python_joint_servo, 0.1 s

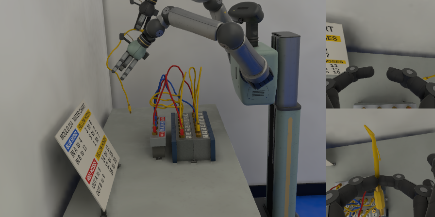R joints 158 -9 -139 54 -69 64 -118, 610 -29 527, 47 2 -89, -6 -100 -5, 0, tips 0 -13 129, 23 78 145, 0 4 131, -23 78 145. L joints 146 47 -119 95 -63 10 -128, 673 279 402, 70 -12 -71, -4 -99 12, 17, tips 0 18 129, 23 -102 129, 0 -17 131, -23 -102 130. Torso joints 622. Base. Camera 459 1930 726, 2 -95 -30, -100 -1 -5
right.servo_j([2.757, -0.155, -2.426, 0.944, -1.207, 1.111, -2.064])
right.gripper.move(0.000)
right.move_thumb(0.000, -0.013, 0.129)
right.move_index(0.023, 0.078, 0.145)
right.move_middle(0.000, 0.004, 0.131)
right.move_ring(-0.023, 0.078, 0.145)
left.servo_j([2.549, 0.814, -2.083, 1.666, -1.104, 0.174, -2.242])
left.gripper.move(0.017)
left.move_thumb(0.000, 0.018, 0.129)
left.move_index(0.023, -0.102, 0.129)
left.move_middle(0.000, -0.017, 0.131)
left.move_ring(-0.023, -0.102, 0.130)
torso.move(0.622)
base.move(0.000, 0.000, 0.000)

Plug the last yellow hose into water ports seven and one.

right.servo_j([2.787, -0.185, -2.445, 0.948, -1.165, 1.153, -2.131])
right.move_thumb(0.000, 0.005, 0.116)
right.move_index(0.023, 0.078, 0.146)
right.move_middle(0.000, -0.025, 0.106)
right.move_ring(-0.023, 0.077, 0.145)
left.servo_j([2.548, 0.812, -2.083, 1.665, -1.104, 0.174, -2.241])
left.move_thumb(0.000, 0.019, 0.129)
left.move_index(0.023, -0.103, 0.129)
left.move_middle(0.000, -0.016, 0.131)
left.move_ring(-0.023, -0.103, 0.129)
